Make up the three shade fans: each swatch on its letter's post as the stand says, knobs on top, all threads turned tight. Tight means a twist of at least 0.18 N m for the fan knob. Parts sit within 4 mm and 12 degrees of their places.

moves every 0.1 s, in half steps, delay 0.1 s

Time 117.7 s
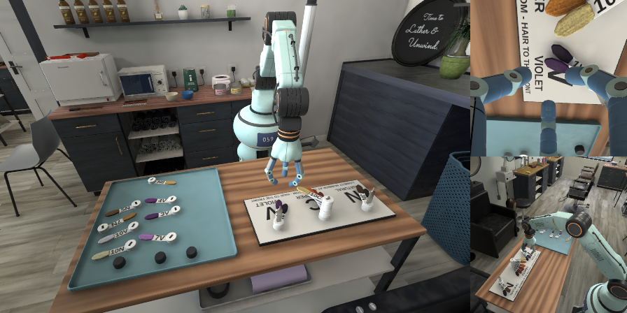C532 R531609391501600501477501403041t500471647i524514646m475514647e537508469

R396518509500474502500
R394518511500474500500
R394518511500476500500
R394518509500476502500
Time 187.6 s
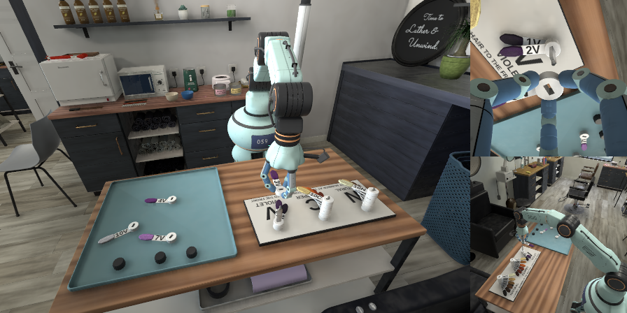C532 R527599369499600500429500429024t500481646i517510646m482511646e529522454

R501540490500502500500
R500536496
R500528500498500500500
R500522502
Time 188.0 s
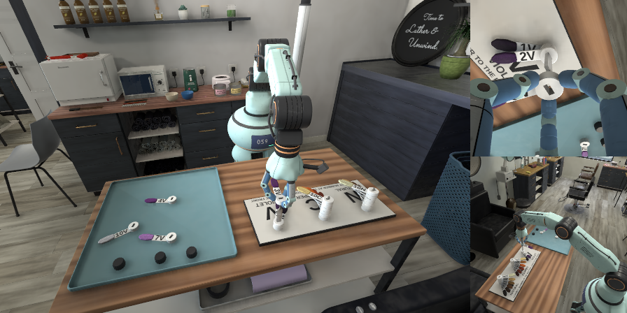C532 R527607367499600500429500430024t500481646i517510646m482511646e529527452

R500516500
R500514500
R500514500
R500512500
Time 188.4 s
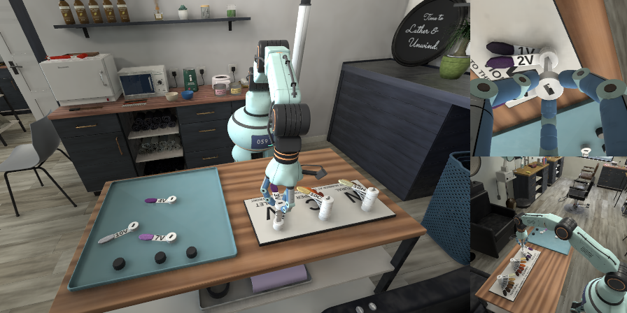C532 R527611367499600500429499430024t500481646i517510646m482511646e529528452

R500514500
R500516500
R500524500
R500530500
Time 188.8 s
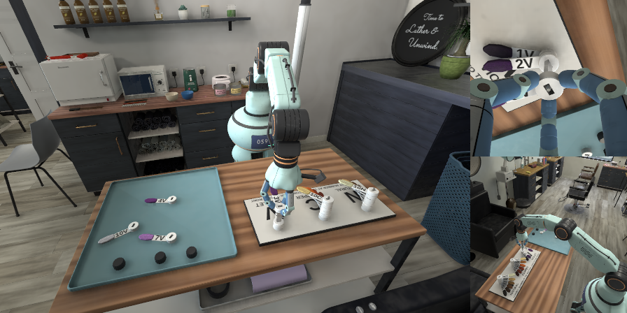C532 R527614367499600500429499430024t500481646i517510646m482511646e529529451

R500534500
R498534500
R498534500
R500530500
